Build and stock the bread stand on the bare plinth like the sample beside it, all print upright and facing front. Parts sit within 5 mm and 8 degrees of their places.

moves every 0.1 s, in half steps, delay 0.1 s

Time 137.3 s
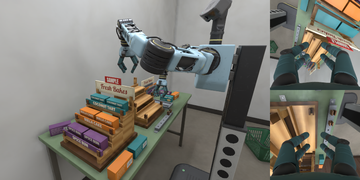C518 R558598505489597479584498446028t518478631i519522631m481522631r481478631e614510563 L495530440505597524401500517030t519523631i519477631m481477631r481523631e523507363

R572578420
R556564436500500502500
R538548456
R522532476
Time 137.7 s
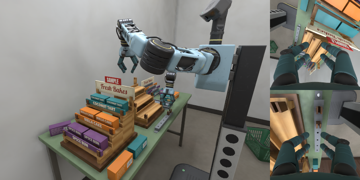C518 R567609495488597480584499446028t518478631i519522631m481523631r481478631e610515561 L495530440505597524401500517030t519523631i519477631m481477631r481523631e523507363

R512518490
R506510496
hold
hold
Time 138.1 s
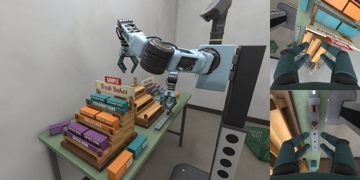C518 R569612492488597480584499446028t518478631i519522631m481523631r481478631e608519560 L495530440505597524401500517030t519523631i519477631m481477631r481523631e523507363

hold
R502512500500500502500
R500528500
R500548502
R502558502t500501500m500499500
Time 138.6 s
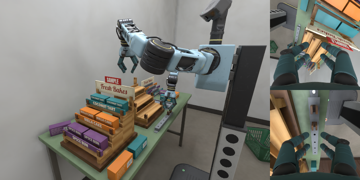C518 R569615492487597479584500446028t518478631i519522631m481523631r481478631e607521560 L495530440505597524401500517030t519523631i519477631m481477631r481523631e523507363

R502558502t500505499i500493499m500492498r500507499
R502546500t500503500i500497500m500497500r500503500
R502528500t500506498i500491498m500491497r500509498
Rt500499500i500501500m500501500r500499500
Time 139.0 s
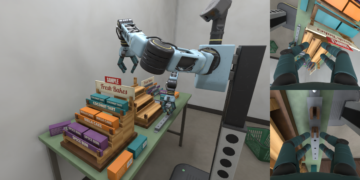C518 R568623493487597480584500446022t518481631i519519630m481518631r481481631e606526558 L495530440505597524401500517030t519523631i519477631m481477631r481523631e523507363

R502504500i500502501
Rt500503501i500498501m500498501r500502501
Rt500504501i500497501m500498501r500503501
Ri500496500m500497501
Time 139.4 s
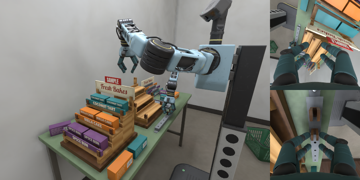C518 R568625492487597480584500446021t518481631i519518631m481518630r481482630e606527558 L495530440505597524401500517030t519523631i519477631m481477631r481523631e523507363

Rt500505500i500495500m500496500r500504500
Rt500502499i500499500m500498500r500502500
Rt500511495i500484493m500486494r500514494
Rt500519490i500471484m500474486r500526486
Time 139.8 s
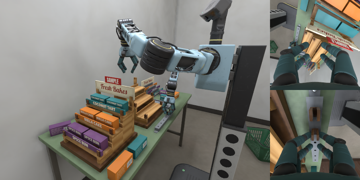C518 R568625492487597480584500446015t518485632i519516632m481513631r481487631e606527558 L495530440505597524401500517030t519523631i519477631m481477631r481523631e523507363

Rt500522488i500466479m500471481r500530481
Rt500520490i500467481m500479486r500522486
Rt500520490m500479487
Rt500521490i500466480m500479487r500522486
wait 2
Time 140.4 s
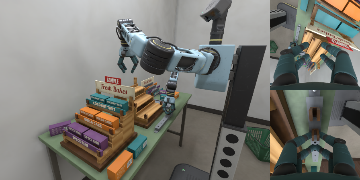C518 R568625492487597480584500446011t518487630i519515631m481505627r481495627e606527558 L495530440505597524401500517030t519523631i519477631m481477631r481523631e523507363

R502486500
R502468500
R502444500t500520490i500467481r500521487
R500426502
R492414512
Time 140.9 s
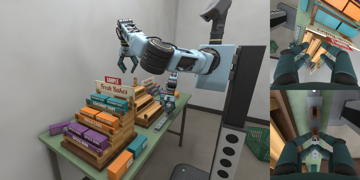C518 R568621492487597479584500446011t518487630i519515631m481505627r481495627e607524559 L495530440505597524401500517030t519523631i519477631m481477631r481523631e523507363

R478410524
R454408544498498498500
R434408562
R416412576
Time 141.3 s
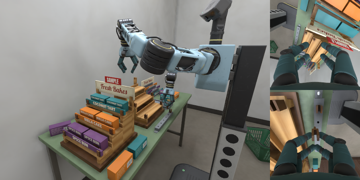C518 R564605497487597479584500446011t518487630i519515631m481505627r481495627e611513562 L495530440505597524401500517030t519523631i519477631m481477631r481523631e523507363

R410418584498500498500
R410422592498500498500
R412424596498500498500
R416424602498500498500
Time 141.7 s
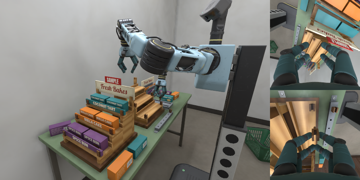C518 R551593509489597479585498447011t518487630i519515631m481505627r481495627e613509563 L495530440505597524401500517030t519523631i519477631m481477631r481523631e523507363

R416426604498500498500e486488492
R414430604e474490486
R412436600498500500500e458496478
R416448590e450500472
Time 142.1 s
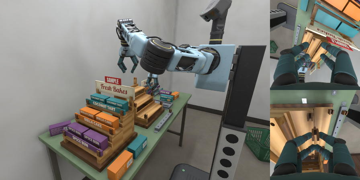C518 R535580528490597477585496447011t518487630i519515631m481505627r481495627e610507561 L495530440504597524401500517030t519523631i519477631m481477631r481523631e523507363

R424460578500500500500t501520491i500467480e448506468
R440478562500500500500e448510468
R458494544
R476502526
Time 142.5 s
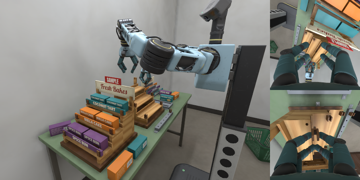C518 R523574540491597476585494447011t519487630i519515631m481505627r481495627e604508557 L495530440505597524401500517030t519523631i519477631m481477631r481523631e523507363

hold
Rt499519491i500468481m500480488r500520487
hold
Rr500520488
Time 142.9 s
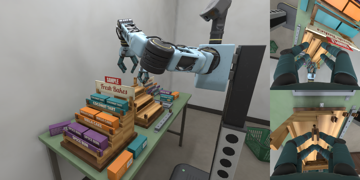C518 R520574543491597476585495447011t519487630i519515631m481505627r481495627e601509555 L495530440505597524401500517030t519523631i519477631m481477631r481523631e523507363

hold
hold
hold
R504504500502498502500
R504506500
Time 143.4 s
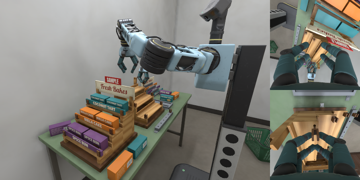C518 R520574543491597476585495447011t518487630i519515631m481505627r481495627e601509555 L495530440505597524401500517030t519523631i519477631m481477631r481523631e523507363

R504508500502498502500
R504508498502498502500
R504510498
R502512500
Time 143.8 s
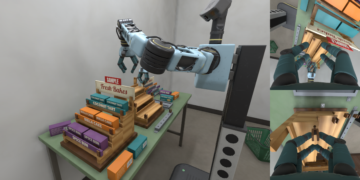C518 R520576543490597477585497448011t518487630i519515631m481505627r481495627e602509556 L495530440505597524401500517030t519523631i519477631m481477631r481523631e523507363

R502512500
R502510500
hold
R502504500
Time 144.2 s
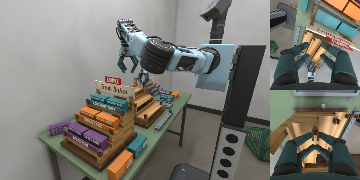C518 R520578543490597478585497448011t518487630i519515631m481505627r481495627e601510556 L495530440505597524401500517030t519523631i519477631m481477631r481523631e523507363

R500502502
hold
R502500500
R504502500t501518492m500481488
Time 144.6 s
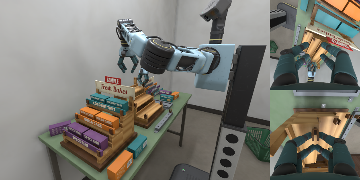C518 R520578543490597478585497448011t518487630i519515631m481505627r481495627e601511555 L495530440505597524401500517030t519523631i519477631m481477631r481523631e523507363

R504504500
R504508500
R502510500
R502512500
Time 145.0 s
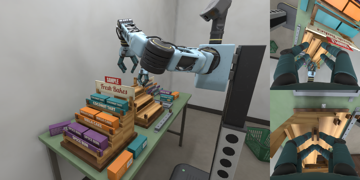C518 R520579543490597478585497448011t519487630i519515631m481505627r481495627e601511556 L495530440505597524401500517030t519523631i519477631m481477631r481523631e523507363

R502512500
R504512500
R504512500
R504510500
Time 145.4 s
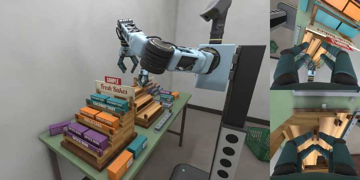C518 R520581543490597477585497448011t519487630i519515631m481505627r481495627e601512555 L495530440505597524401500517030t519523631i519477631m481477631r481523631e523507363

hold
hold
hold
Rt500509497i500482493m500490495r500510495 L514508510500502500500i500501500m500501500r500499500
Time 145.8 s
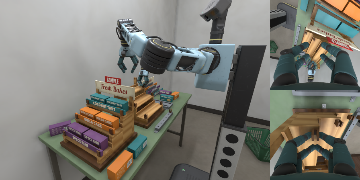C518 R520582543490597478585497448011t519487630i519515631m481505627r481495627e601513555 L495530440505597524401500517030t519523631i519477631m481477631r481523631e523507363

Rt500501500i500501500m500499500r500499500 L526520520500504500500
Rt500498500i500502500m500502500r500498500 L544538534500506500500
Rt500496500i500504500m500504500r500496500 L560552548500508500500
Rt500493500i500506500m500510501r500491501 L576568560500510500500
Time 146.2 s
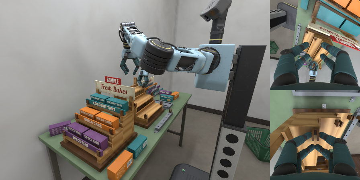C518 R520582543490597478585497448017t519484631i519517631m481507628r481492628e601513555 L500535444505597524402500520029t519523631i519478631m481477631r481522631e522508364

Rt500492500i500507500m500511502r500489502 L588578570500512500500
Rt500495500i500504500m500511503r500489503 L596586576500512500500
Ri500501500m500508502r500492502 L602588580500514500500
L602590580500514500500e470514560
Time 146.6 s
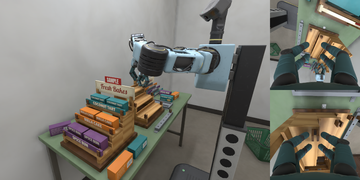C518 R520583543490597478585497448029t519478631i519523631m481518630r481482630e601513555 L512547455506597523403500525029t519523631i519478631m481478631r481522631e520510367

R502496500m500503501 L604590580502514500500
R502484500 L602590580502514498500
R502470500r500499500e498486498 L602590580502514498500
R504458500500502500500e504478500 L602590580502514500500
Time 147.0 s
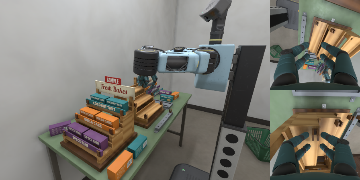C518 R520581543490597478585497448028t519478631i519522631m481521631r481479631e601513555 L528561468508597522406500533029t519523631i519478631m481478631r481522631e515513378

R508450500500506500500e504470502 L602590580502514500500
R520444504500512500500e522468512 L604590580502514500500
R538438510502518500500 L604590580502512500500
R562430520502522500500 L602590580502512500500
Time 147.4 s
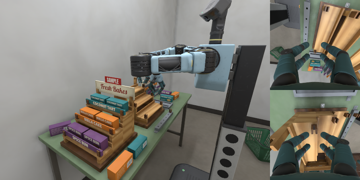C518 R522572544488597479582497443028t519478631i519522631m481522631r481478631e605506557 L546578482510597521409500541029t519523631i519478631m481478631r481522631e511520400

R584420526502522500500 L602590580502512500500
R600410530500522500500 L602590580502512500500
R610404532500522500500e612460533 L602592580502512500500
R614402533500522500500 L598590578502512500500
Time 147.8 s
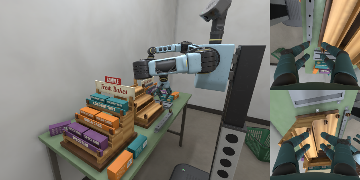C518 R534560548485597481575499434028t519478631i519522631m481522631r481478631e616502563 L560591494511597520411501546029t519523631i519478631m481478631r481522631e514527415

R614402533500522500500 L594590574502512500500
R612402533500520500500 L582582564502512502500
R610404532500520500500 L570572554
R602410530500518500500 L548556538504506502500
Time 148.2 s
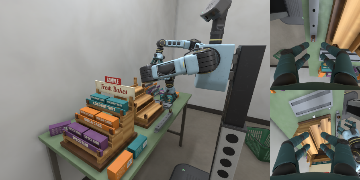C518 R552545554482597483567500426028t519478631i519522631m481522631r481478631e636497567 L575605506513597519415501552029t519523631i519478631m481478631r481522631e523536433

R590420524500516498500 L530542522
R570436518500512498500 L514524510502502500500
R552450512 L506514504
R532470508500504498500
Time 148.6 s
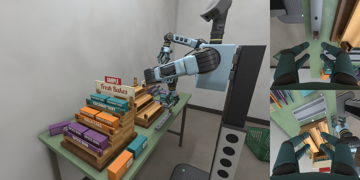C518 R566532558480597485560500420028t519478631i519522631m481522631r481478631e650498567 L580612510513597520416500554029t519523631i519478631m481478631r481522631e529540439

hold
L502500498
hold
hold
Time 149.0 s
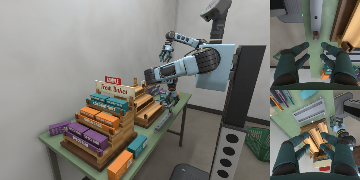C518 R569530560480597485559500419028t519478631i519522631m481522631r481478631e653499567 L580613510513597520416500554029t519523631i519478631m481478631r481522631e529541439

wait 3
R500498494 L500498496
hold
hold
R500498494
hold
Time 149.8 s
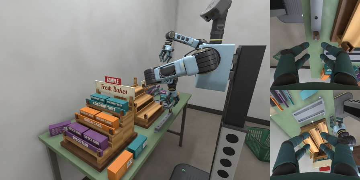C518 R569530559481597485559500419028t519478631i519522631m481522631r481478631e653498567 L580612510513597520416500554029t519523631i519478631m481478631r481522631e529541439

R500498496
hold
L498504498
L496518498
L496536498
L496552498
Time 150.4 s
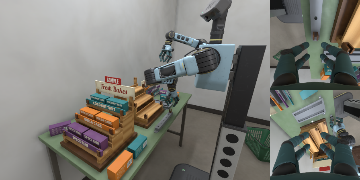C518 R569530559481597485559500419028t519478631i519522631m481522631r481478631e652498567 L580614510513597520416500554029t519523631i519478631m481478631r481522631e529541439

L498558498502500500500t500498499i500503499m500503499r500496499e514520504
L498552500t500491497i500513496m500513496r500486495e514518504
L500538498t500497499i500505499m500504499r500495498
L500522498t500490497i500515495m500515495r500485495
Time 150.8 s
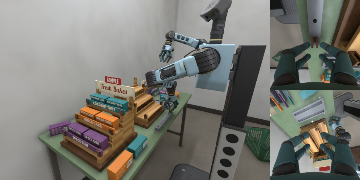C518 R569530559481597485559500419028t519478631i519522631m481522631r481478631e652498567 L579623510513597520416500554019t519518629i519483629m481483629r481516629e531544439

Lt500502502i500498502m500498502r500503502
Lt500499500i500504499m500503500r500498500
Lt500493498i500513495m500509497r500491497
Lt500483492i500527486m500523487r500476487
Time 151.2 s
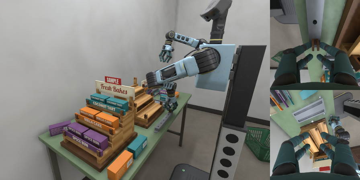C518 R569530559481597485559500419028t519478631i519522631m481522631r481478631e652498567 L579625510513597521416500554016t519517630i519485630m481487629r481513629e532546439

Lt500478489i500532480m500529481r500471481
Li500532480m500523485r500477485
Lt500478490i500534479m500525484r500476484
hold
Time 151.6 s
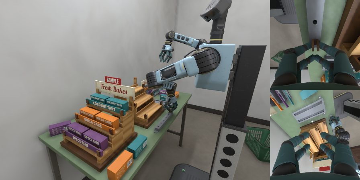C518 R569530559481597485559500419028t519478631i519522631m481522631r481478631e652498567 L579625510513597521416500554011t519515629i519487629m481495626r481505626e532546439

Li500534478
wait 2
L500482498
L500464498
L500438496
L496418496
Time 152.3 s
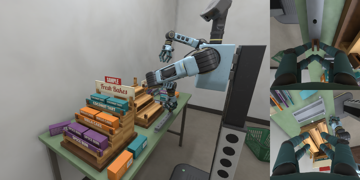C518 R569530559481597485559500419028t519478631i519522631m481522631r481478631e652498567 L579623510513597521416500554011t519515629i519487629m481495626r481505626e532545439

L478406492
L454406488500500502500
L418410480
L388416473500502502500
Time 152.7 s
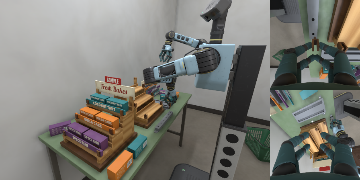C518 R569530559480597485559500419028t519478631i519522631m481522631r481478631e652498567 L576609510513597521416499554011t519515629i519487629m481495626r481505626e527538437

L368422469
L358428467
L354430467
L354430467502500502500e468458426
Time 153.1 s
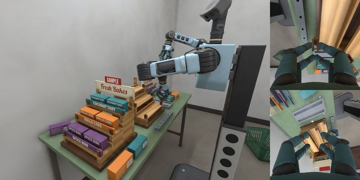C518 R568530559481597485559500419028t519478631i519522631m481522631r481478631e653498567 L554595505512597521416499554011t519515629i519487629m481495626r481505626e516529422

L354430467e474458430
Re498492498 L352432465e480460436
L352434465
L350438465500502502500
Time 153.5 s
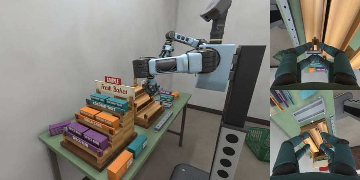C518 R569530559481597485559500419028t519478631i519522631m481522631r481478631e653498567 L533585500512597522416498554011t519515629i519487629m481495626r481505626e513524413

L348446465
L348452465502502502500
L358466467
L372476469
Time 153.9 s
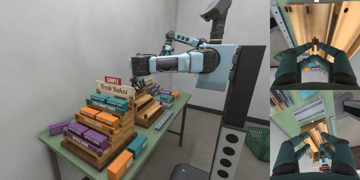C518 R568530559480597485559500419028t519478631i519522631m481522631r481478631e653498566 L505575495512597522417497555011t519515629i519487629m481495626r481505626e512520406

L400492474
L428504480
L460508488
hold
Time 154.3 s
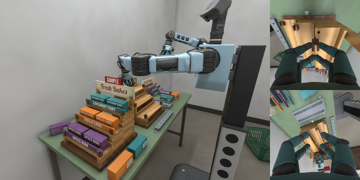C518 R568530559481597485559500419028t519478631i519522631m481522631r481478631e653498566 L489574491512597523417497555011t519515629i519487629m481495626r481505626e512520407

hold
L500500498
hold
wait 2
L502502498
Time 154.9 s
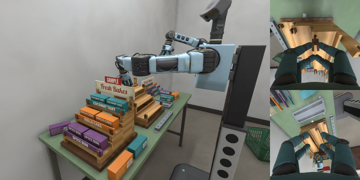C518 R568530559481597485559500419028t519478631i519522631m481522631r481478631e653498566 L487574491511597523417497555011t519515629i519487629m481495626r481505626e512520407

L500506500500500502500
L500510500e500496508
L500512500
L500512498
